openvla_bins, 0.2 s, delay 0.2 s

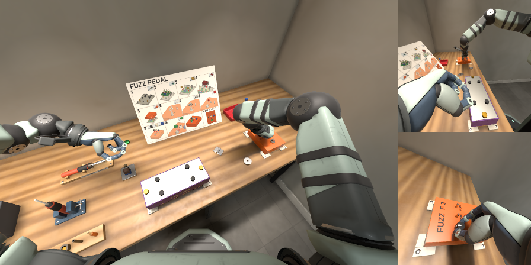R 303 8 740, 4 32 95, 99 11 -8, 7, tips 13 25 104, 13 52 105, 6 38 52, -9 35 47. L -242 79 464, 51 84 17, -75 53 -40, 0, tips 14 -33 90, 16 -43 91, 6 -37 57, -8 -35 51. Base. Head 0 52. Camera 646, 0 -62 -79

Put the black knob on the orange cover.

128 128 128 128 128 128 24 128 123 129 128 133 129 128 128 128 128 127 128 128 128 128 128 128 128 0 128 128 128 128 128 128 128 128 128 128 128 128 128 128 128 128 128
